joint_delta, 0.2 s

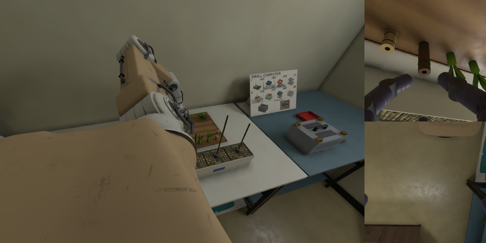R joints 126 22 -103 104 -84 32 80, 366 -182 307, 0 0 -100, 0 100 0, 126, tips 0 -74 146, 0 74 147. L joints 36 107 -84 90 -27 41 -62, 188 574 90, 26 -42 -87, 85 52 0, 28, tips 0 23 146, 0 -22 147. Torso joints 517. Base. Head 77 40. Camera 38 85 615, 17 74 -65, 97 -23 0

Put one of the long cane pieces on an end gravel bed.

Rt500500500i500500500 L503474476499527476511501t500500500i500500500 E500500
